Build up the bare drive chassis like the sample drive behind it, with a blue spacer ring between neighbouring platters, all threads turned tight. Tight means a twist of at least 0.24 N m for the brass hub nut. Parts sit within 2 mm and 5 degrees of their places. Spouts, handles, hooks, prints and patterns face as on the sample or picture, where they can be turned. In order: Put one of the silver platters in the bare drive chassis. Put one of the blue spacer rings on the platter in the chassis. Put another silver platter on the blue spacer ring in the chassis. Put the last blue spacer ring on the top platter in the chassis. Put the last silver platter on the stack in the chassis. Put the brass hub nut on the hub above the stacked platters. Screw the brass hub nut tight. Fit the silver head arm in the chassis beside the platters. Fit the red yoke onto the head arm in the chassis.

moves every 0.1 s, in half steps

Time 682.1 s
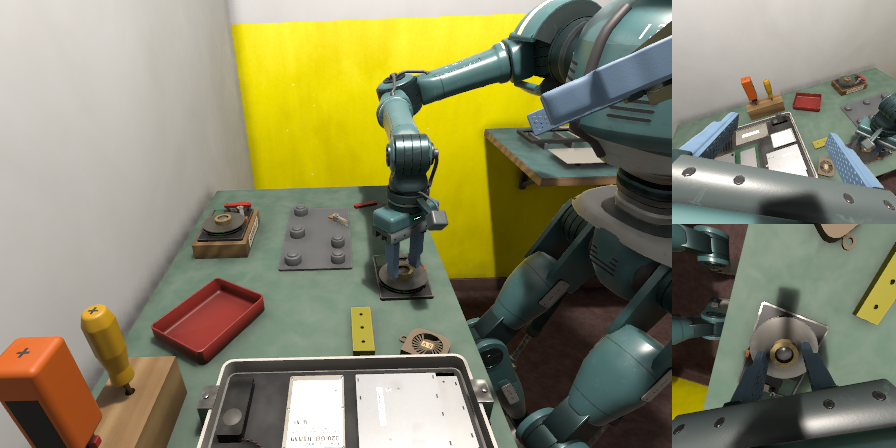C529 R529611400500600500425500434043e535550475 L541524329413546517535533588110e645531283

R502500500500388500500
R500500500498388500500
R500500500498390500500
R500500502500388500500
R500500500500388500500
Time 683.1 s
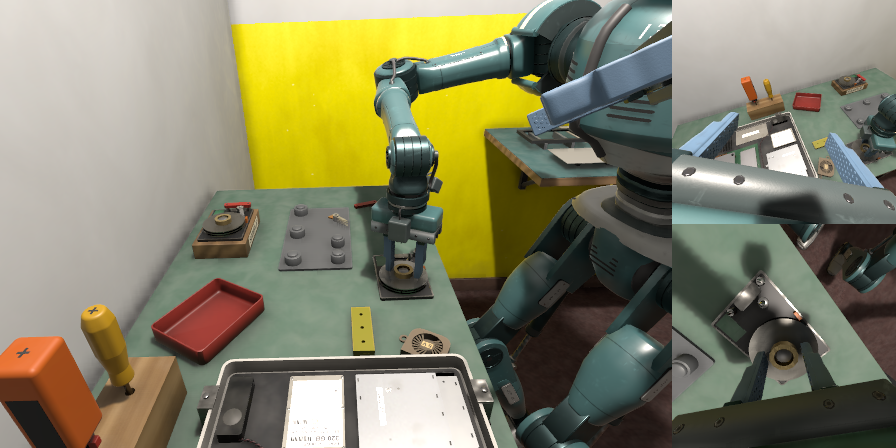C529 R529612401500600500591500458043e533543475 L541524329413546517535533588110e645531283

R500500500500474500500
R500500500
hold
hold
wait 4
R502500500500500500460
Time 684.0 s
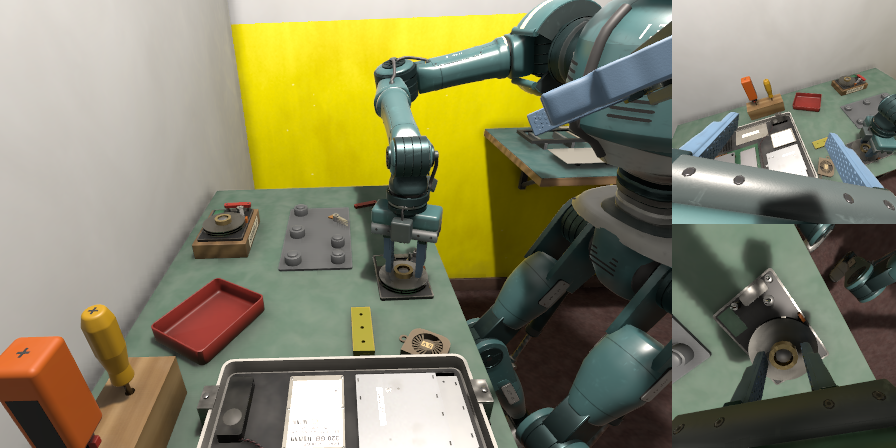C529 R529612401500600500593500463043e533542474 L541524329413546517535533588110e645531283

R502500500500500500460
R500500500500500500463
hold
R500502500500524500500
R500504500500568500500
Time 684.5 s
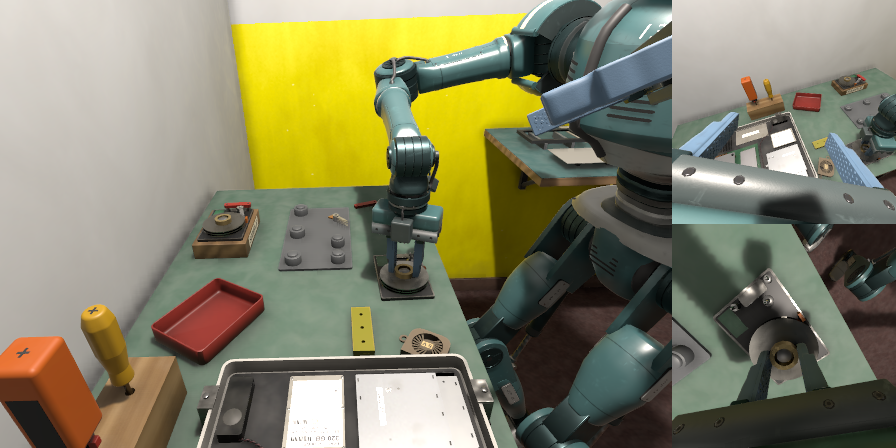C529 R529612401500600500590500457034e533543474 L541524329413546517535533588110e645531283

R500506500500600500500
R500508500500610498500
R500508500500612498500
R500510500500612498500
R498512500500612498500
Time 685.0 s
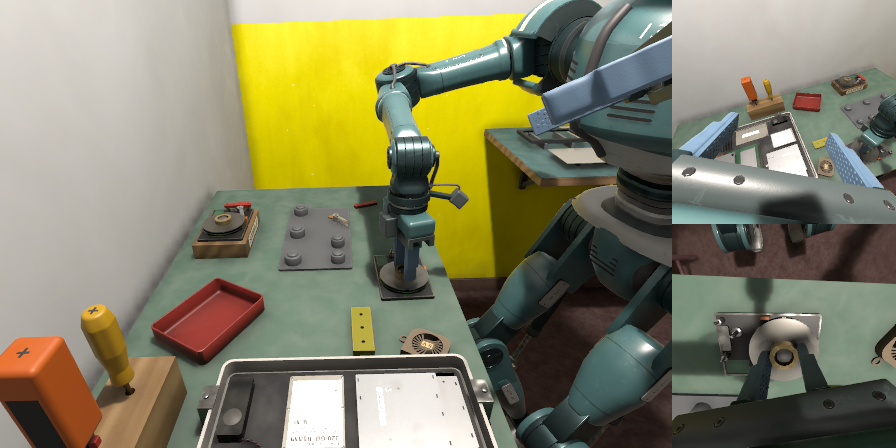C529 R529612400500600500516500401034e534546475 L541524329413546517535533588110e645531283

R498514500502612498500
R498514500502612500500
R498514502502614500500
R498514502500614500500
R498514502500612498500
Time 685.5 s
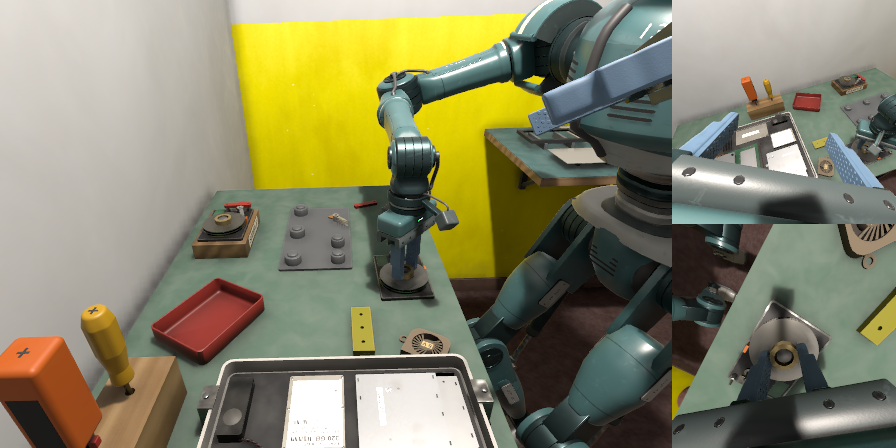C529 R529612400500600500424500434033e535550475 L541524329413546517535533588110e645531283

R498514502500614498500
R500514502502612498500
R500514502502614498500e512532500
R500514502502612498500
R500514502500612498500
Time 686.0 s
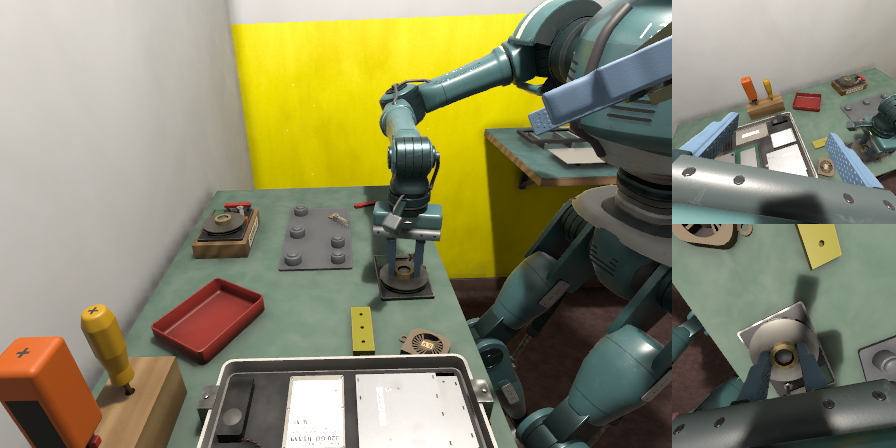C529 R529612400499600500405499530033e537556475 L541524329413546517534533588110e645531283

R500514502500612498500
R500514502500612498500
R500512502500614496500
R500512502500612496500
R500512500500614498500
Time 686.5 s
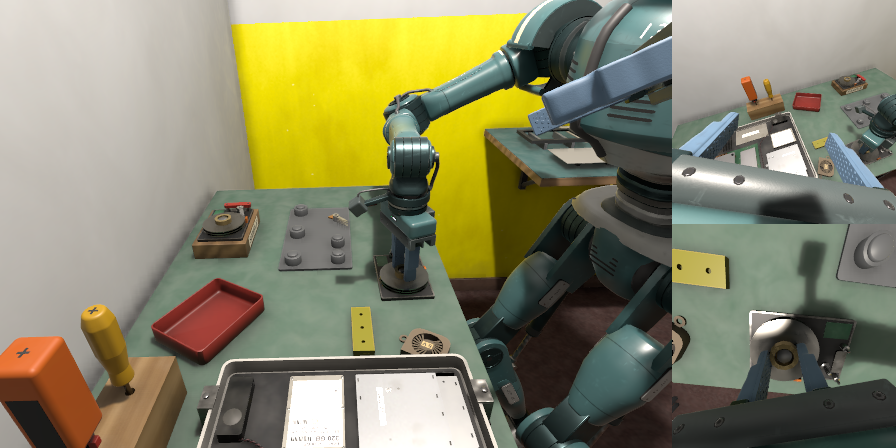C529 R529612400500600500466500594033e540562475 L541524329413546517535533588110e645531283

R500510500500612498500
R500508500500612498500
R500506500500612500500
R500504500500614500500
R500502500500612498500e522534491
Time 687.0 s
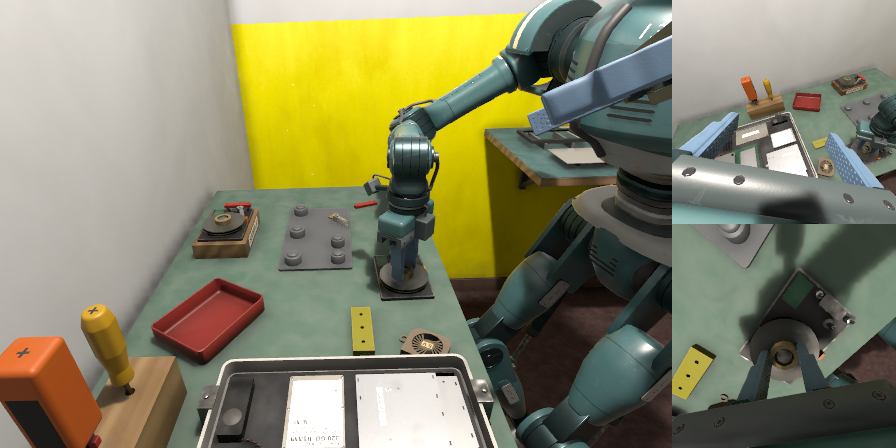C529 R529612401500600500570500571033e544569474 L541524329413546517535533588110e645531283

R500500498500612498500
R500500500500588498510
R500500500500544498500
hold
R500500500500502500500
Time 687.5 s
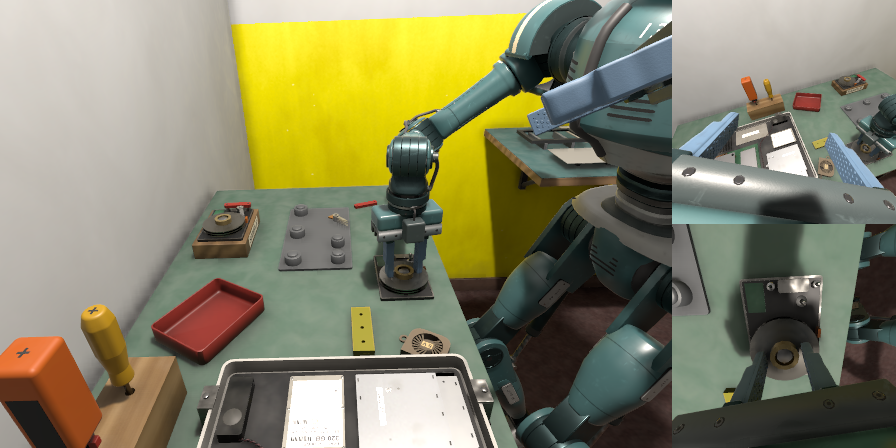C529 R529612400500600500598500519043e547574472 L541524329413546517535533588110e645531283

R500500500500476500500
R500498500500432500500
R500496500500400500500
R500496500500390500500
R500496500500386502500
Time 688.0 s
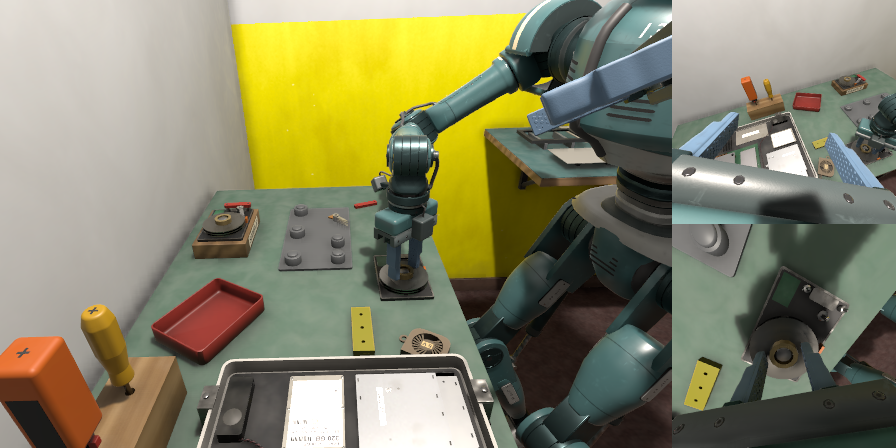C529 R529611400500600500569500572043e544568473 L541524329413546517535533588110e645531283

R500498500500388502500
R500500500500388500500
R500500500500388500500
R500500500498388500500
R502500502498388500500
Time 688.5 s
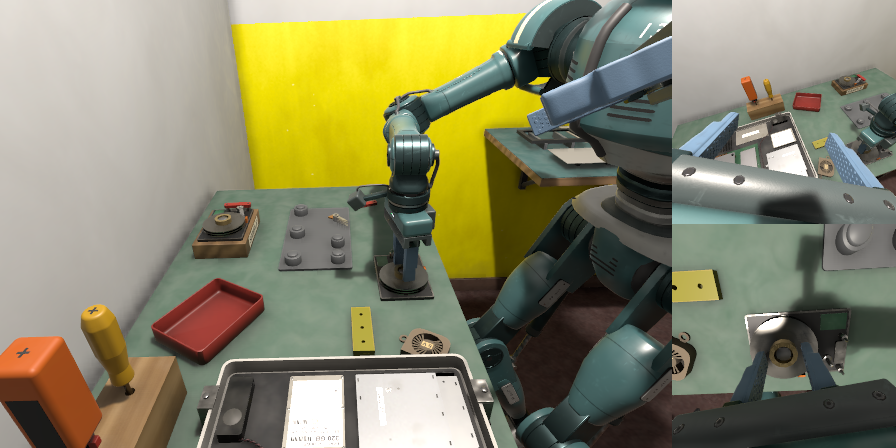C529 R529611400500600500473500596043e540561475 L541524329413546517535533588110e645531283

R500500500500388500500
R500500500500388500500
R500500500500388500500
R500500500498388500500
R500500500498388500500
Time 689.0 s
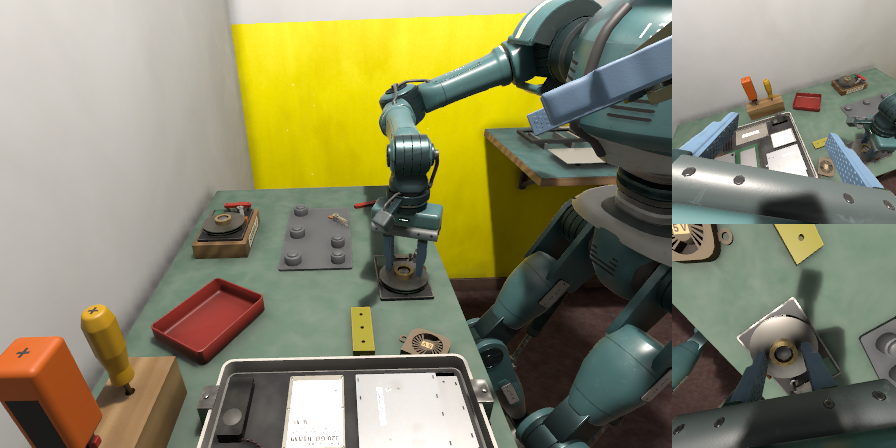C529 R529611400500600500407500536043e537555475 L541524329413546517535533588110e645531283

R500500500498388502500
R502500500500390500500
R500500500500390500500
R500500500500388500500
R500500500498388500500
